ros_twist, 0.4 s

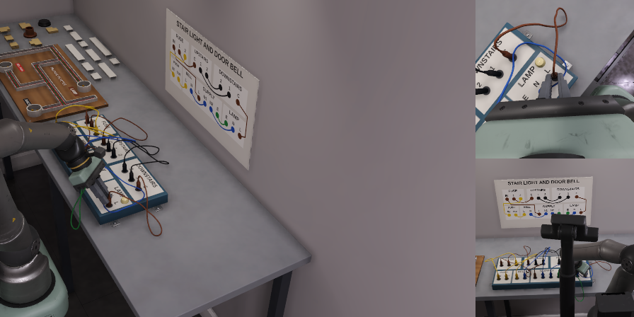R 308 41 62, 37 -38 -85, -73 -68 -1, 12. Base. Camera -151 -1177 1168, 49 64 -59, 83 -55 9

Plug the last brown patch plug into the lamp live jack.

twist: {linear: {x: 0.000, y: 0.000, z: 0.000}, angular: {x: 0.01, y: 0.00, z: 0.00}}
gripper: {position: 0.026}
cmd_vel: {linear: {x: 0.000, y: 0.000}, angular: {z: 0.000}}
